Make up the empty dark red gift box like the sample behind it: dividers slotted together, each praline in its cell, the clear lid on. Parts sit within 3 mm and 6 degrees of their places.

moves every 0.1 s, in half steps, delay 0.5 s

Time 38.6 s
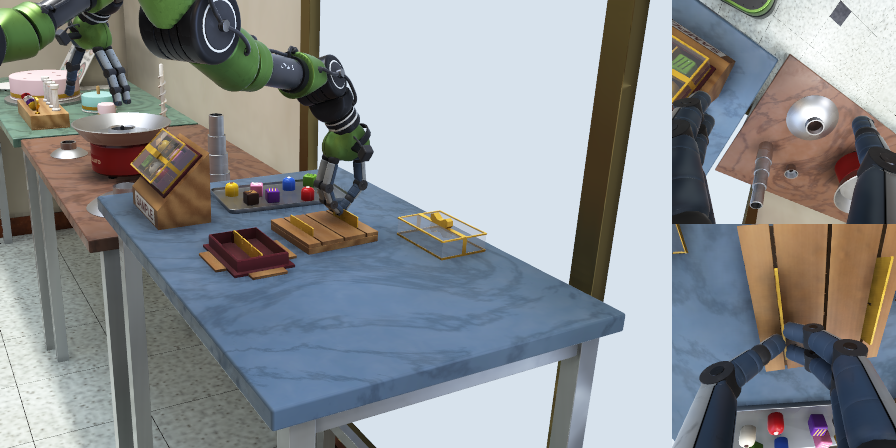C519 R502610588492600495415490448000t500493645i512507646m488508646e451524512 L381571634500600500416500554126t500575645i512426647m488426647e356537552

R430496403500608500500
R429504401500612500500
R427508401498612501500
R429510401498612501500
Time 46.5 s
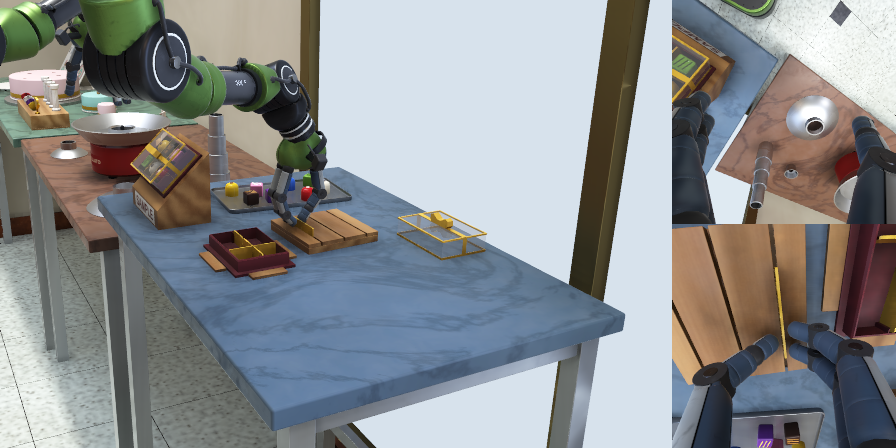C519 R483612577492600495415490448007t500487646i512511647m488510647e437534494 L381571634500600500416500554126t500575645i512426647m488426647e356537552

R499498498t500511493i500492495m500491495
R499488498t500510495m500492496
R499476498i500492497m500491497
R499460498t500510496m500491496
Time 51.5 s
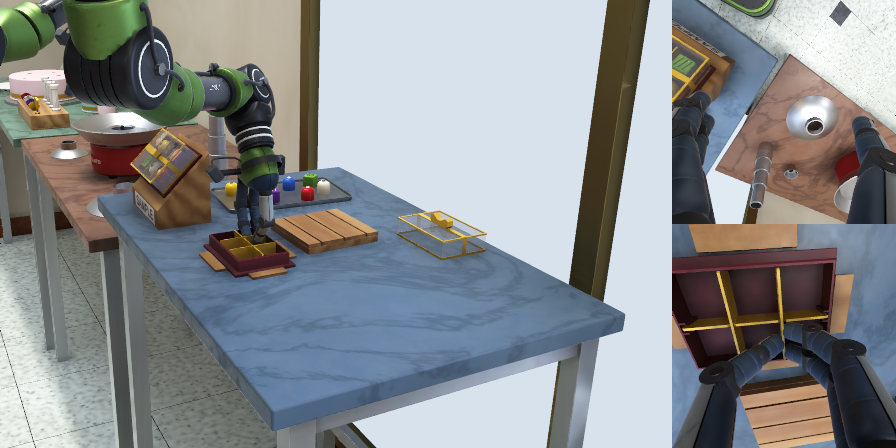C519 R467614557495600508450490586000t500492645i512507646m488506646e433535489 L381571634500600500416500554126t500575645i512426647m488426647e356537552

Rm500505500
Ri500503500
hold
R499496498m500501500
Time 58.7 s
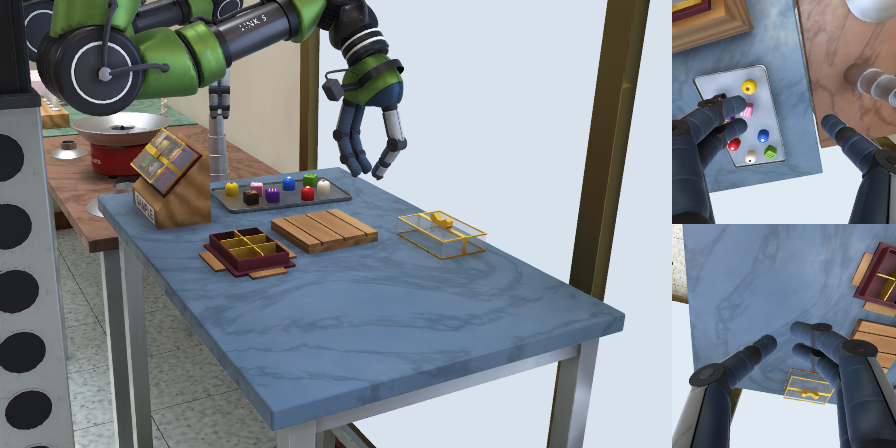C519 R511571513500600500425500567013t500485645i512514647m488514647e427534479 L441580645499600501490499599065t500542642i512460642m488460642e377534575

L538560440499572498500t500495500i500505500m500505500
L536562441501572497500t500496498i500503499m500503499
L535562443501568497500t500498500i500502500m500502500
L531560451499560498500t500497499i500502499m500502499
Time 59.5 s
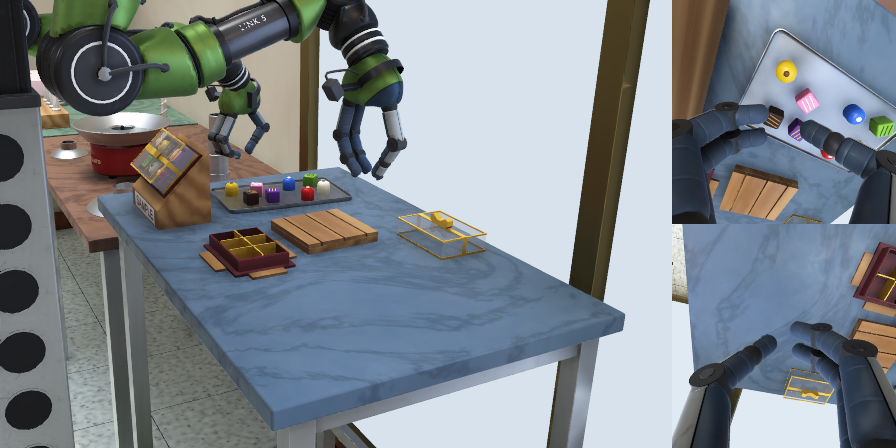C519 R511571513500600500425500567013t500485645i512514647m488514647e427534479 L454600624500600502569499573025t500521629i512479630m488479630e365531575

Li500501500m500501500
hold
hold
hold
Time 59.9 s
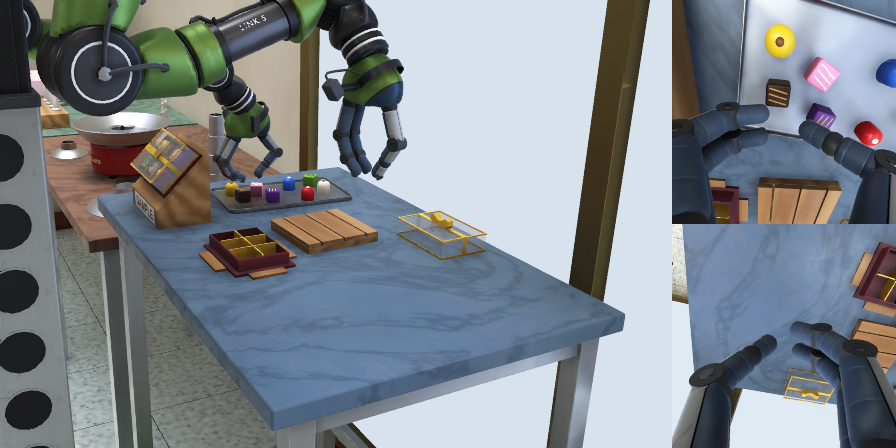C519 R511571513500600500425500567013t500485645i512514647m488514647e427534479 L458609618501600501586498551025t500521629i512479631m488479631e365532577

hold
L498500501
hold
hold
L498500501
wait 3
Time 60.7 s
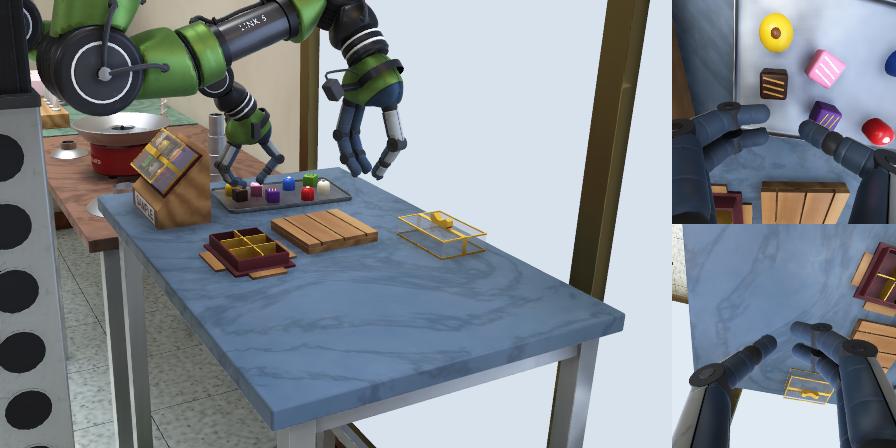C519 R511571513500600500425500567013t500485645i512514647m488514647e427534479 L459611617502600501587498549024t500521630i512480631m488480631e365532578

L498472501500486500500
L498446501500468500500
L496436501498440501500
L496442501500414500500
L497458503500396500500
L497470505502386499500
L498480507502384499500
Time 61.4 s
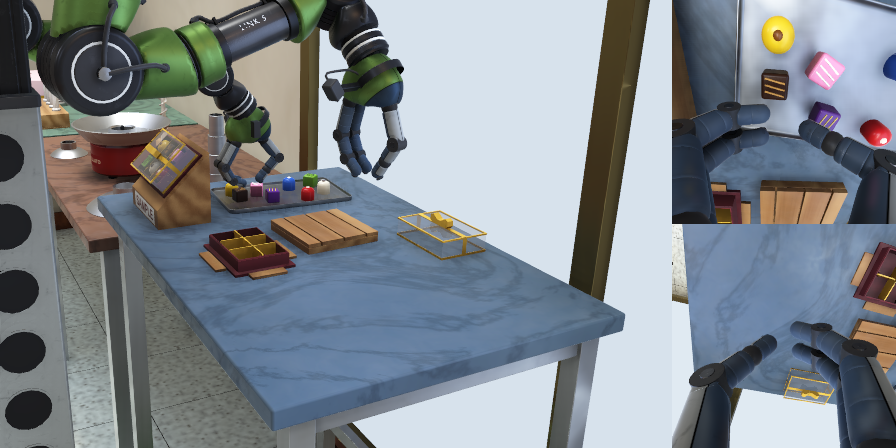C519 R511571513500600500425500567013t500485645i512514647m488514647e427534479 L458609617501600501586498552024t500521630i512480631m488480631e365532577

L497488505503384501500
L497494505501384502500
L497498503501384502500
L497502505500384500500
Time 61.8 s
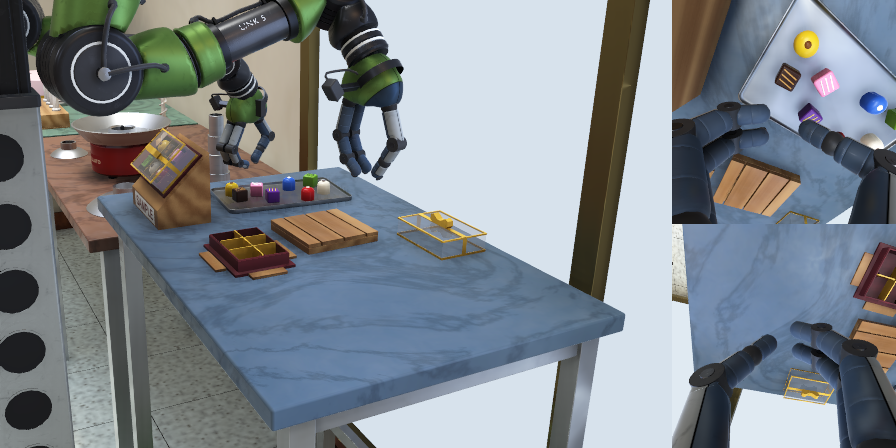C519 R511571513500600500425500567013t500485645i512514647m488514647e427534479 L458600618501600501552499586024t500521630i512480631m488480631e365532581

L504506507499386496500
L524512516498388486500
L546518526499390475500
L556522533498392467500
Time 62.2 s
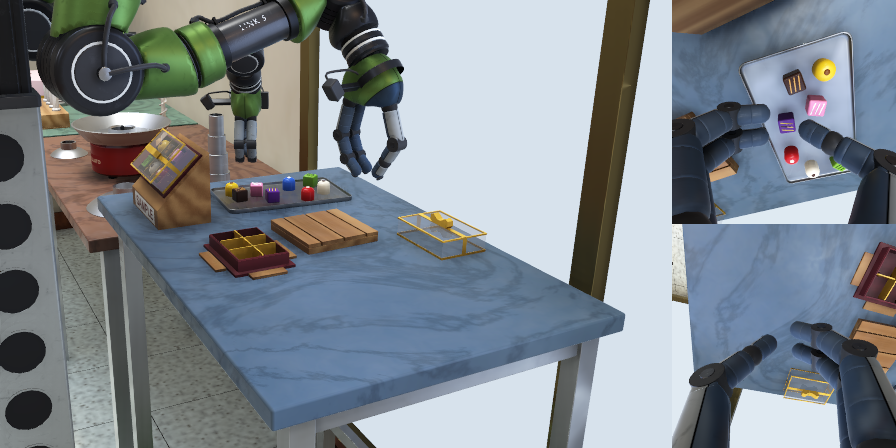C519 R511571513500600500425500567013t500485645i512514647m488514647e427534479 L457599619500600501487499599024t500521630i512480631m488480631e373535586

L558522537497392463500
L548520533493392464500
L536518529490392468500
L522516523488394474500
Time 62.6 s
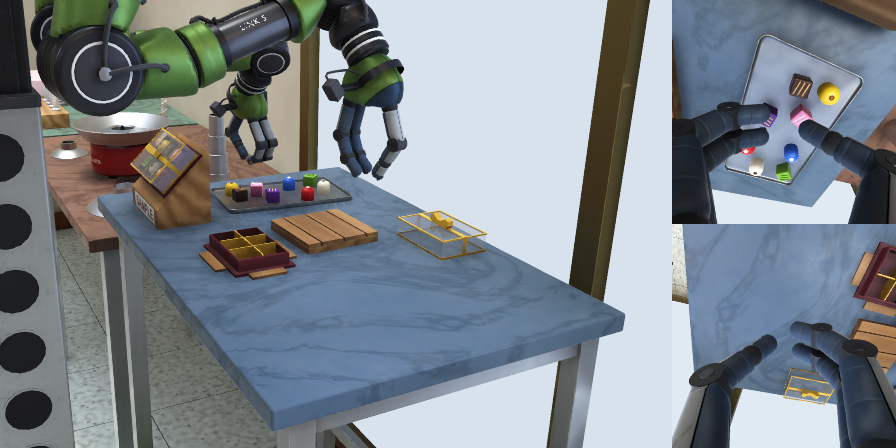C519 R511571513500600500425500567013t500485645i512514647m488514647e427534479 L459600620504600501429502570024t500521630i512480631m488480631e385537587

L509514516483394480500
L497512509481396487500
L485510505479396492500
L472508498475396500500
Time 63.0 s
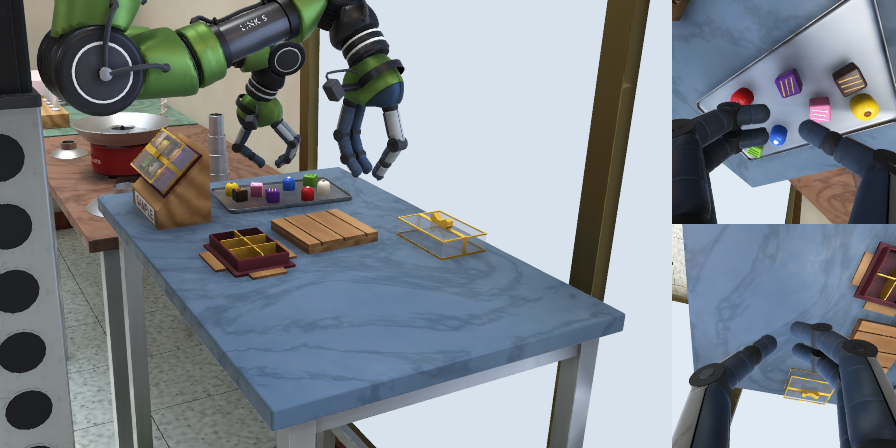C519 R511571513500600500425500567013t500485645i512514647m488514647e427534479 L469604626522597507403521515024t500521630i512480631m488480631e393538589

L460506492472394505500
L446504481468394512500
L435502474468392518500
L429502466467394521500
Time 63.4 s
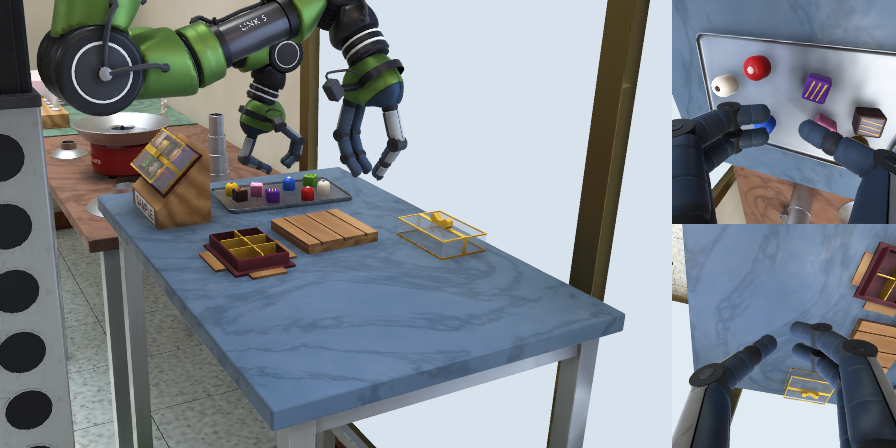C519 R511571513500600500425500567013t500485645i512514647m488514647e427534479 L471606629526596513416529455024t500521630i512480631m488480631e396538590

L430502463469394522500
L450508474478396515500
L471514486488402508500
L486518494495418504500
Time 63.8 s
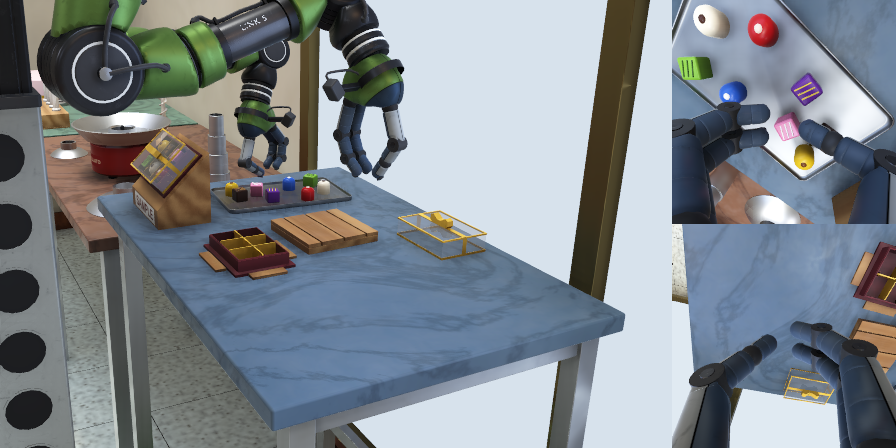C519 R511571513500600500425500567013t500485645i512514647m488514647e427534479 L465608627515598511458516411024t500521630i512480631m488480631e394538589

L494518500498438501500
L496512501500462500500
hold
L497502499
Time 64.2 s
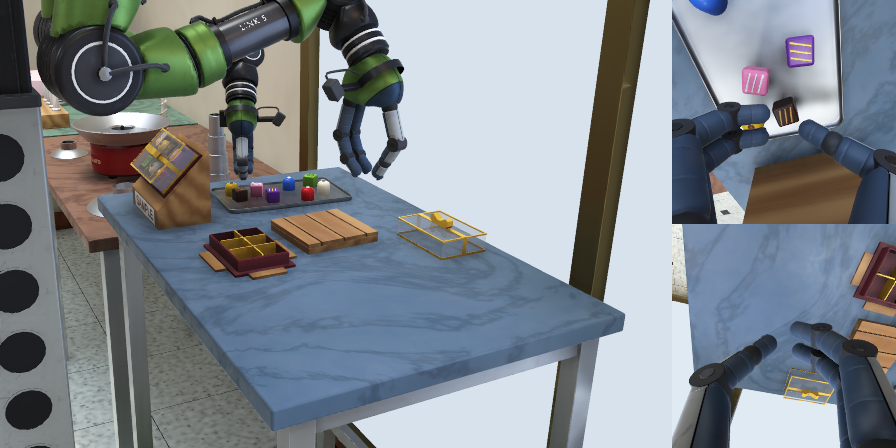C519 R511571513500600500425500567013t500485645i512514647m488514647e427534479 L454609622501600499517499401024t500521630i512480631m488480631e389537584

hold
hold
hold
L497512499
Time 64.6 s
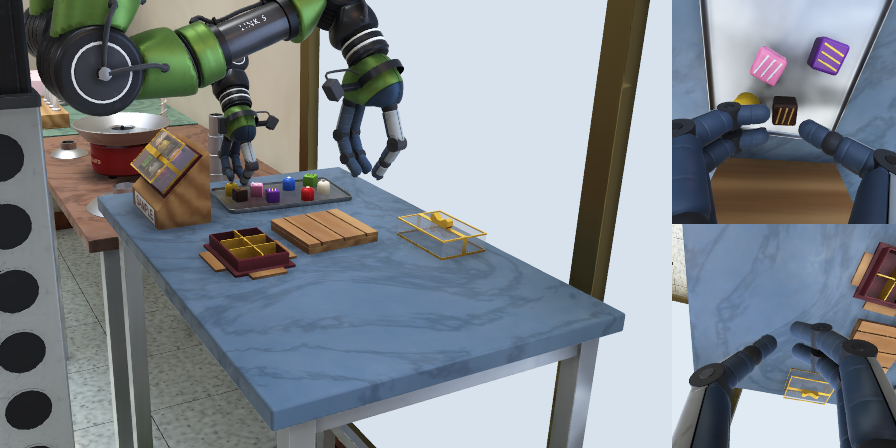C519 R511571513500600500425500567013t500485645i512514647m488514647e427534479 L453611622500600498549498413024t500521630i512480631m488480631e385536579

L497524497501500497500
L497524497
Lt500495500i500505500m500505500
hold
Lt500495500i500505500m500505500
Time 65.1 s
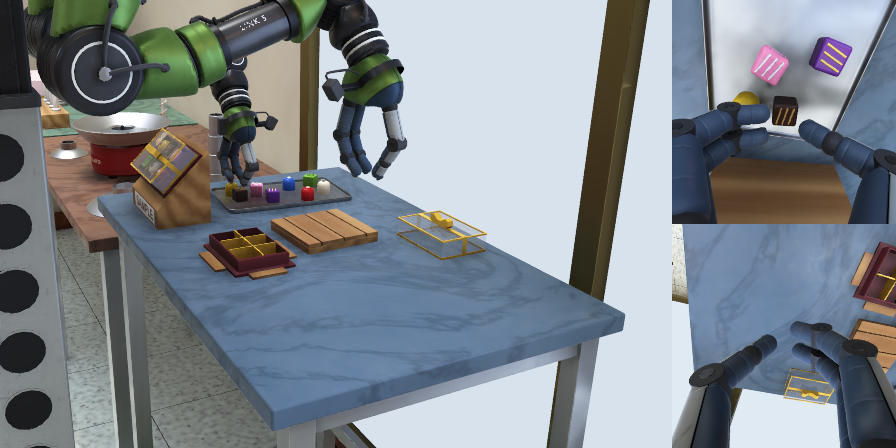C519 R511571513500600500425500567013t500485645i512514647m488514647e427534479 L453612622500600498550498414024t500521630i512480631m488480631e385536579

Lt500495500i500506500m500506500
Lt500495499i500500499m500500499
Lt500499499i500502499m500501499
Lt500498498i500503498m500503498
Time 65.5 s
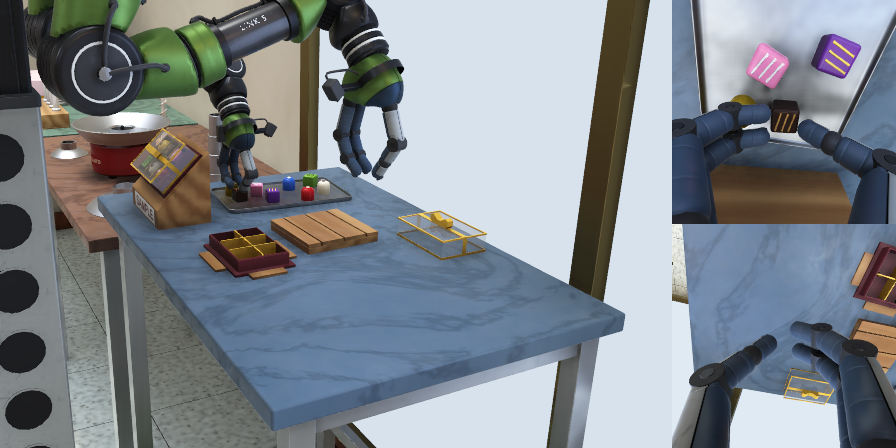C519 R511571513500600500425500567013t500485645i512514647m488514647e427534479 L453615622501600499550498414020t500519630i512482631m488482631e385536579

L498494501
L498484501
L500470500i500502499m500502499
L500458494
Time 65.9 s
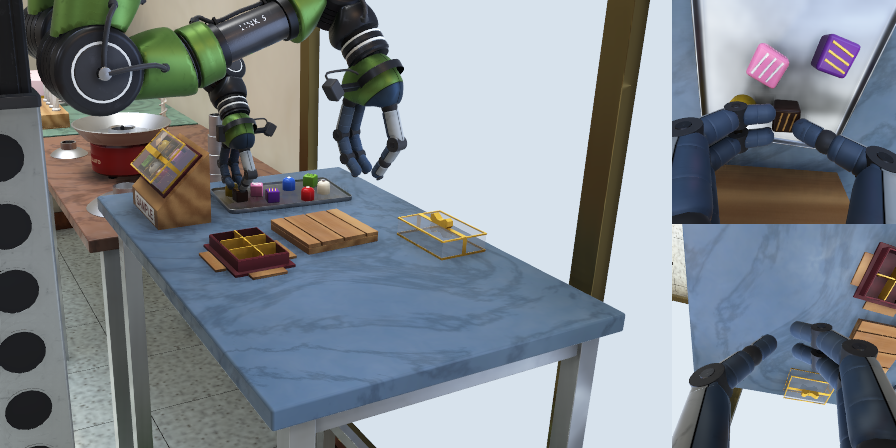C519 R511571513500600500425500567013t500485645i512514647m488514647e427534479 L453615622502600499550498414014t500515630i512484632m488484632e385536579

L509450462
L517446421
L525456379
L532470354500502500500
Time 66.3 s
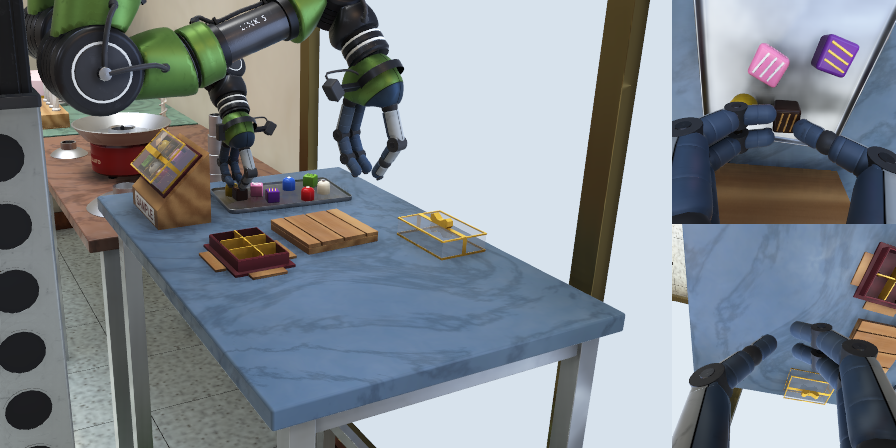C519 R511571513500600500425500567013t500485645i512514647m488514647e427534479 L453614622502600499550498414014t500516629i512485631m488485631e384536578

L535486338
L538494333
L539498331497502499500
L539500331
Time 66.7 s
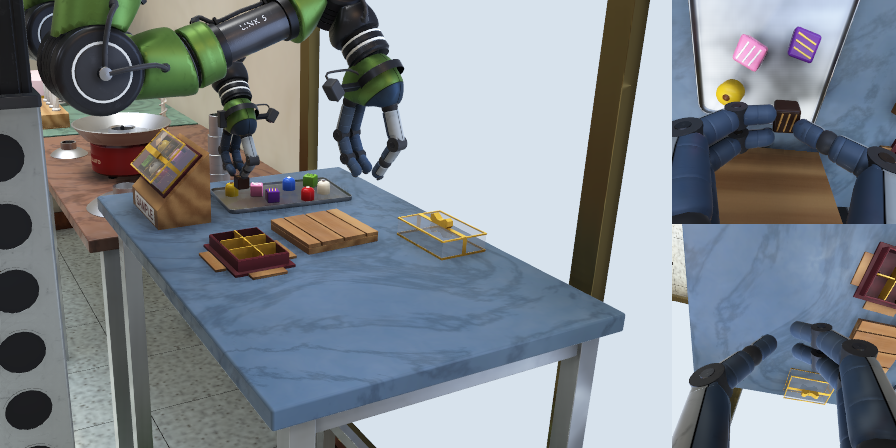C519 R511571513500600500425500567013t500485645i512514647m488514647e427534479 L455606614501600499550498414014t500516629i512485631m488485631e381536577

L539504335497502499500
L533510345
L526520377
L519528412
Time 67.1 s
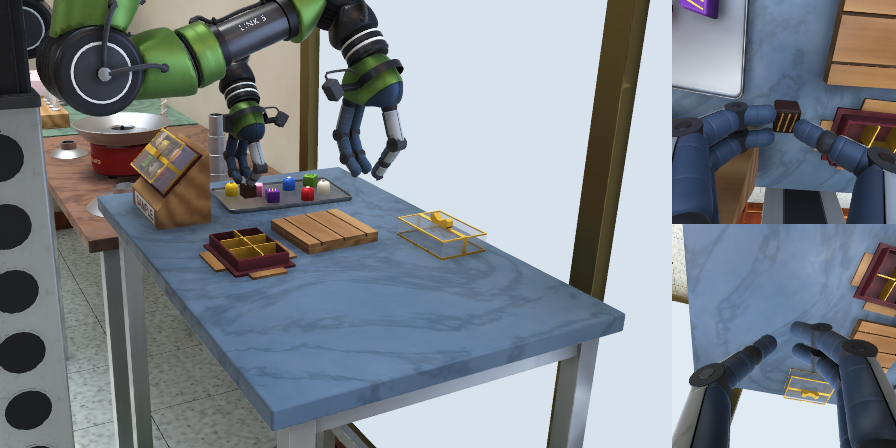C519 R511571513500600500425500567013t500485645i512514647m488514647e427534479 L461603588500600500550500413014t500516629i512485631m488485631e370534581

L512524450
hold
hold
hold
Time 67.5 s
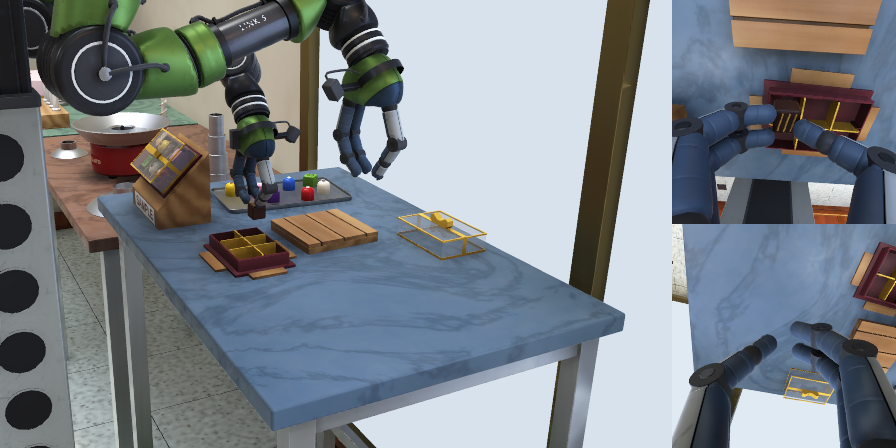C519 R511571513500600500425500567013t500485645i512514647m488514647e427534479 L467604561500600500549500413014t500516629i512485631m488485631e373535593

hold
L496512501499504498500
L496524501
L496538501500504500500
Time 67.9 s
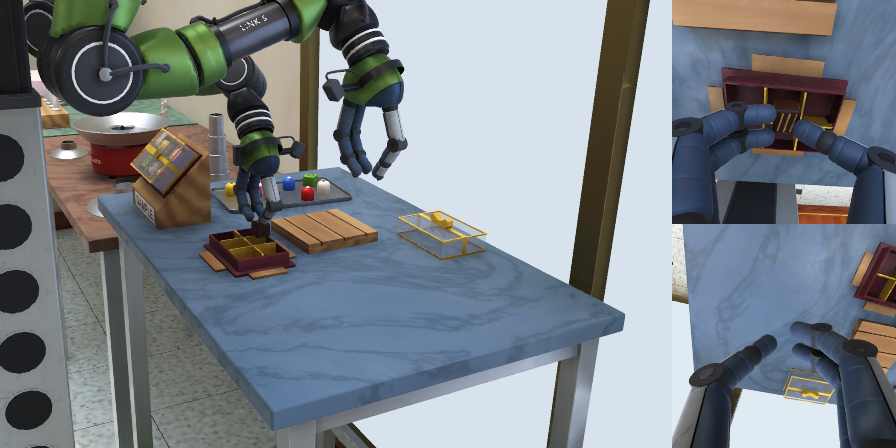C519 R511571513500600500425500567013t500485645i512514647m488514647e427534479 L469607553501600499549499413014t500516629i512485631m488485631e379536594

L498542501
L498532501
Lt500498499
Lt500499500i500501500m500501500
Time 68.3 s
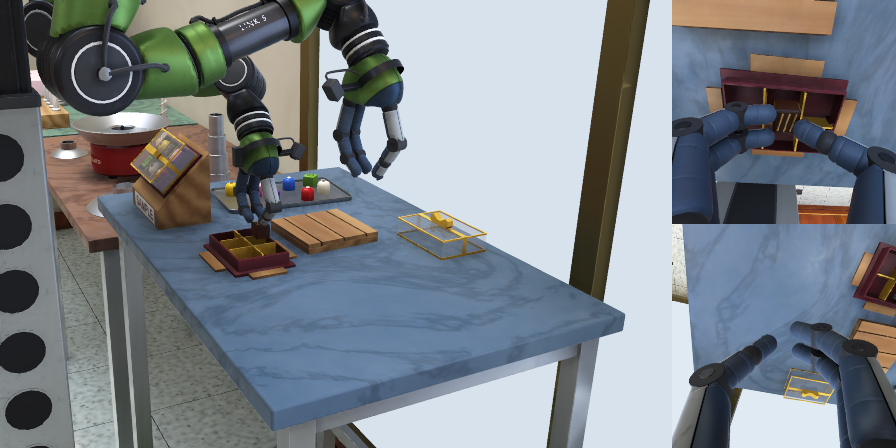C519 R511571513500600500425500567013t500485645i512514647m488514647e427534479 L469609553501600499548498412014t500516629i512485631m488485631e379536594

Lt500501500i500499500m500499500
Lt500503500i500498500m500498500
hold
Li500498500m500498500
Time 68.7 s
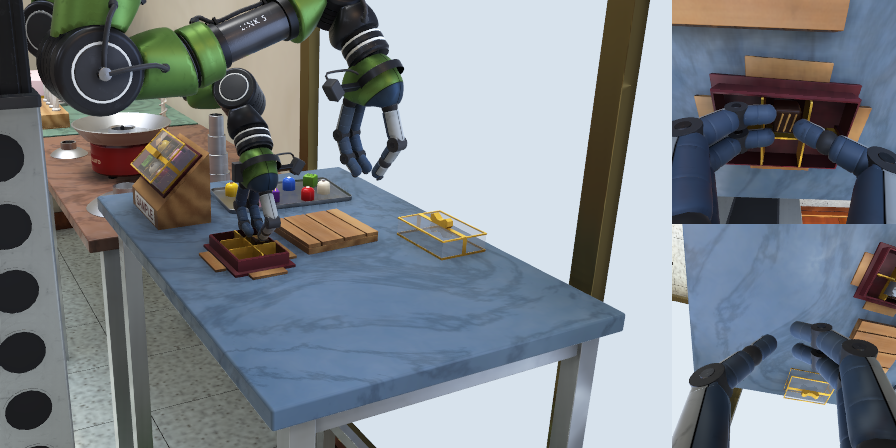C519 R511571513500600500425500567013t500485645i512514647m488514647e427534479 L469615553501600499547499412014t500516629i512485631m488485631e380536594

hold
hold
hold
L498492501
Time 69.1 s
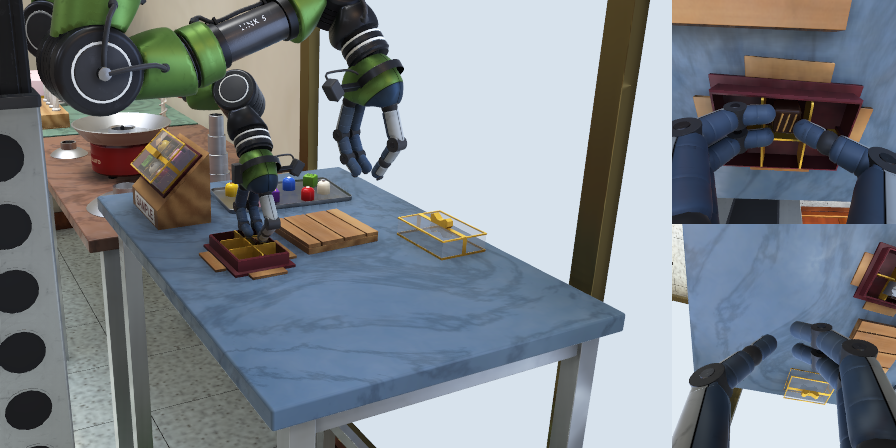C519 R511571513500600500425500567013t500485645i512514647m488514647e427534479 L469615553501600499547498412016t500517629i512484631m488484631e380536594

L498482507500498500500
L494466535500486500500
L490454570500470500500t500502500i500497499m500497499
L486456609500454500500
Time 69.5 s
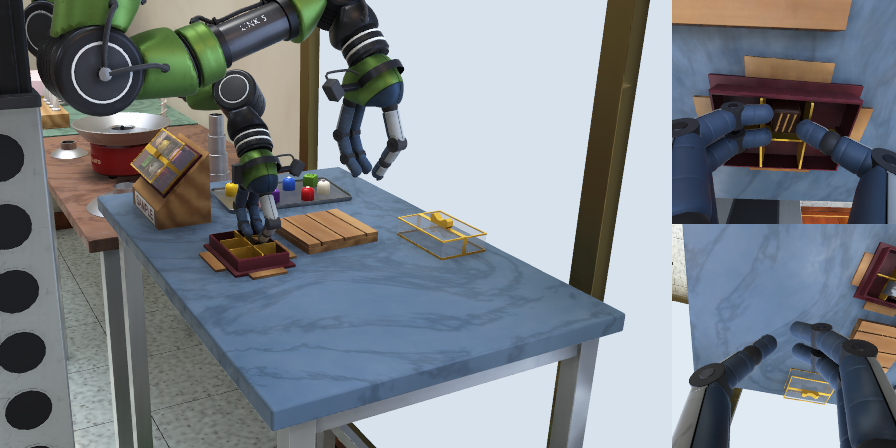C519 R511571513500600500425500567013t500485645i512514647m488514647e427534479 L469615553501600499547498412019t500519629i512483631m488483631e380536594

L482468638500442500500m500498500
L481484653500436500500i500499500
L481492659502432499500
L479496662502432499500
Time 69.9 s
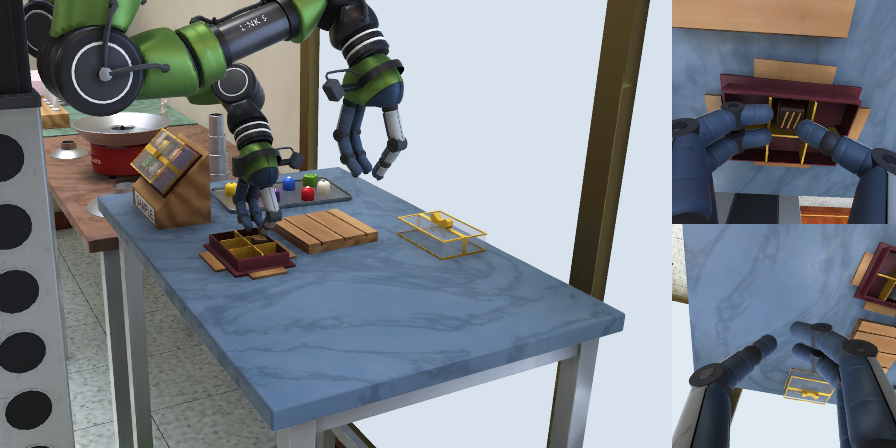C519 R511571513500600500425500567013t500485645i512514647m488514647e427534479 L468611556501600499550498414019t500519629i512483631m488482631e379536594

L479498662503430501500
L481498661503430501500
L481500661503432501500
L481506655502434499500
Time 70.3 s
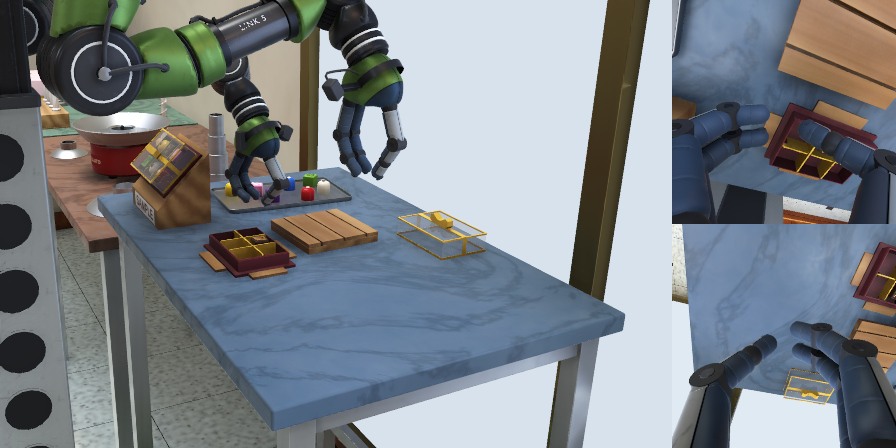C519 R511571513500600500425500567013t500485645i512514647m488514647e427534479 L466606578501600498575498434024t500521629i512480630m488480631e369534590

L482516644502440499500
L486528609503454501500
L490534576503468501500
L494528540
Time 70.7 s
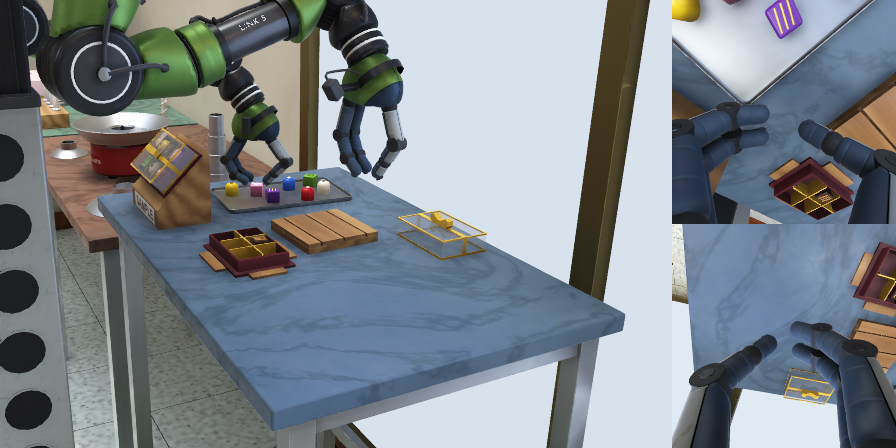C519 R511571513500600500425500567013t500485645i512514647m488514647e427534479 L463606605502600498595498469024t500521629i512480630m488480631e367533579

hold
hold
hold
hold
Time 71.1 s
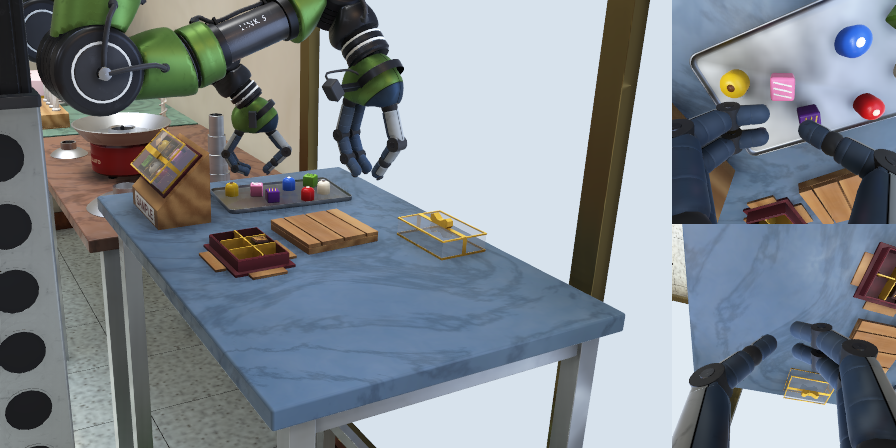C519 R511571513500600500425500567013t500485645i512514647m488514647e427534479 L461609627502600499600498501024t500521629i512480630m488480631e376534574

L499514498502498499500
L499526498
L499524498
L500514500t500496500i500504500m500504500
Lt500495500i500505500m500505500
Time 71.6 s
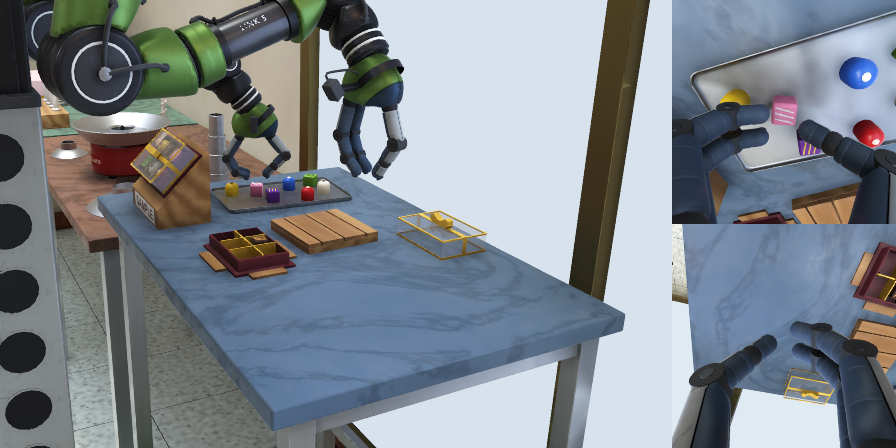C519 R511571513500600500425500567013t500485645i512514647m488514647e427534479 L460612631502600500600498506024t500521629i512480630m488480631e379535575

Lt500495500m500505500
Lt500495500i500505500m500505500
Lt500495500i500499500m500500499
L497500499t500499500i500501500m500501499
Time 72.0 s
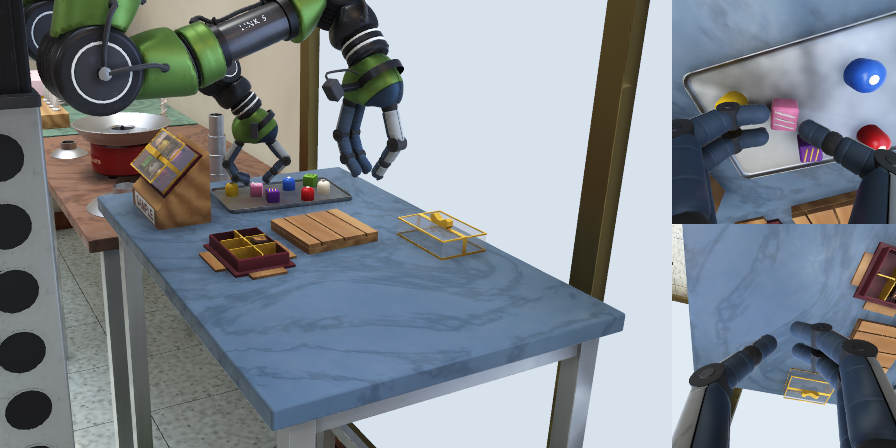C519 R511571513500600500425500567013t500485645i512514647m488514647e427534479 L460615631502600500600498507024t500521629i512480630m488480631e379535575

Lt500498498i500502498m500503498
hold
Li500503499
L500492500t500498499
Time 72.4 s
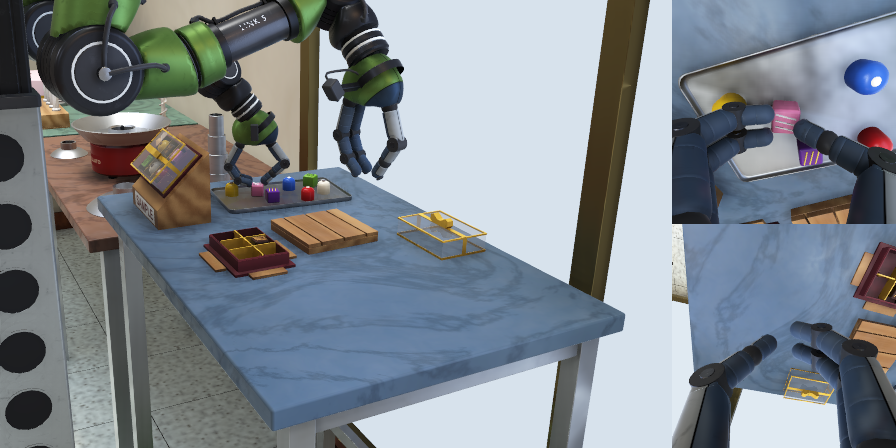C519 R511571513500600500425500567013t500485645i512514647m488514647e427534479 L460615631502600500600498507015t500516630i512484631m488484631e379535575

L500482500
L500470500
L498460494500504500500
L502450472500524500500
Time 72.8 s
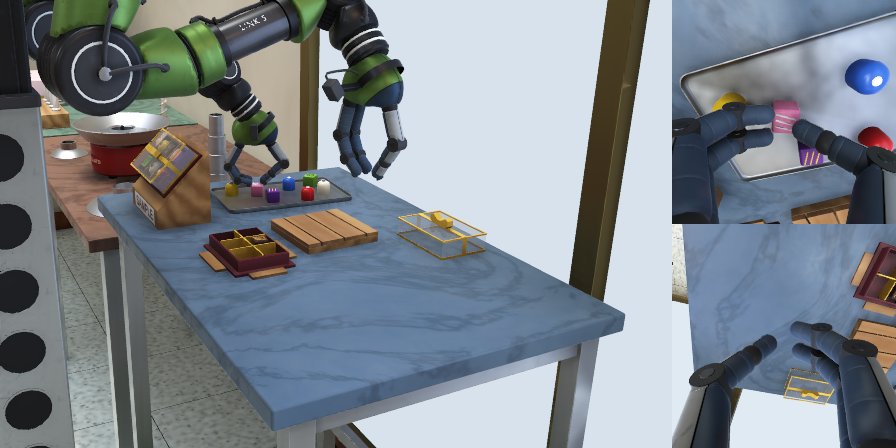C519 R511571513500600500425500567013t500485645i512514647m488514647e427534479 L460615631502600500600498507014t500516629i512484630m488484631e379535575

L507446443500548500500
L513456414500574500500
L516470397500592500500
L519484387500602500500
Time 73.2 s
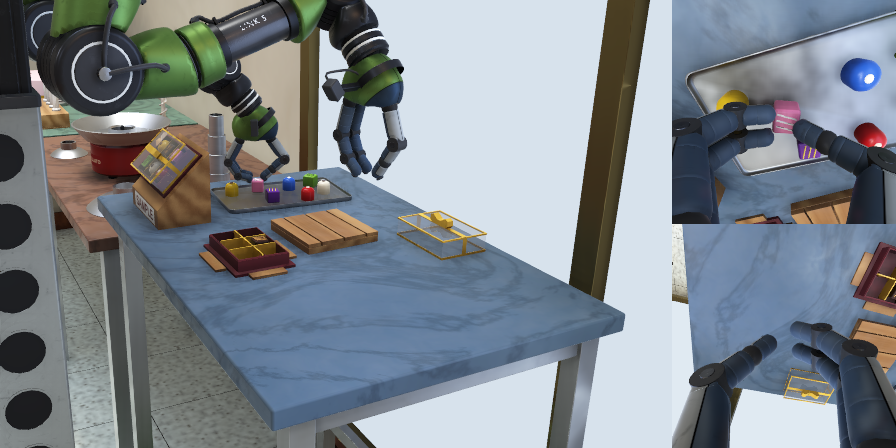C519 R511571513500600500425500567013t500485645i512514647m488514647e427534479 L460612631502600500600498507014t500516629i512485631m488485631e379535575

L518492383498606501500
L520496383498606501500
L519498381498606501500
L519498381498606501500
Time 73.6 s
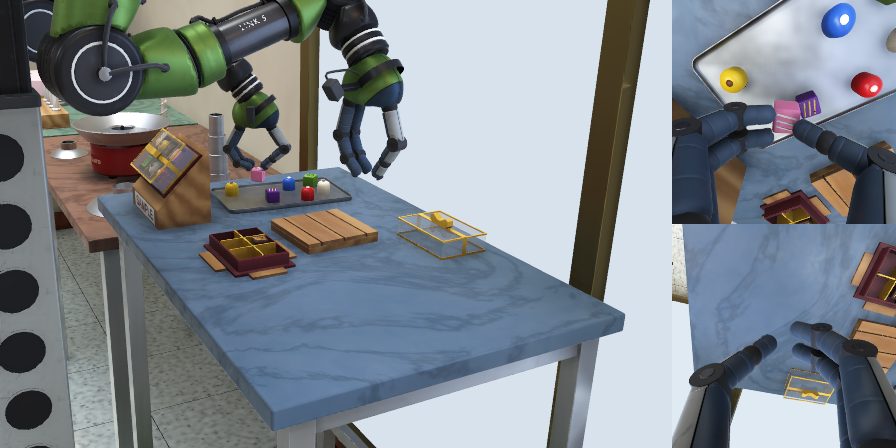C519 R511571513500600500425500567013t500485645i512514647m488514647e427534479 L462604621502600500597498478014t500516629i512485631m488485631e376534574

L519500381498606501500
L519500381498606501500
L519500381498606501500
L519498381498606501500
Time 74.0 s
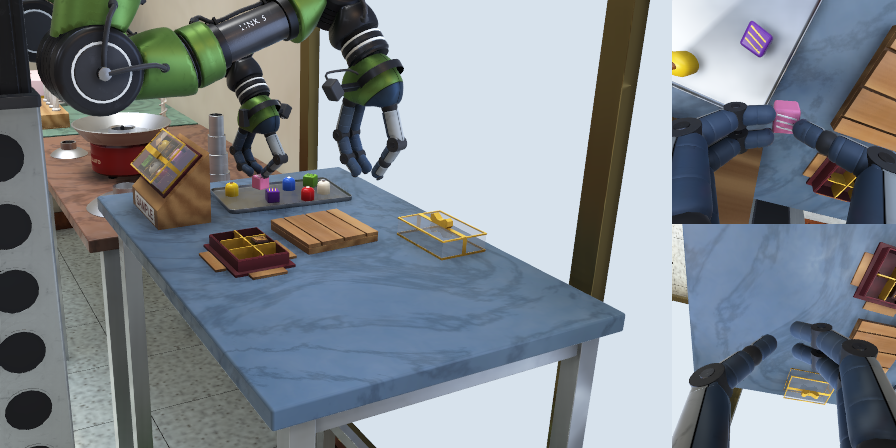C519 R511571513500600500425500567013t500485645i512514647m488514647e427534479 L465603602501600500567499426014t500516629i512485631m488485631e374535579

L519498381497606503500
L519500381499606503500
L519504381499604503500
L517508386499600503500
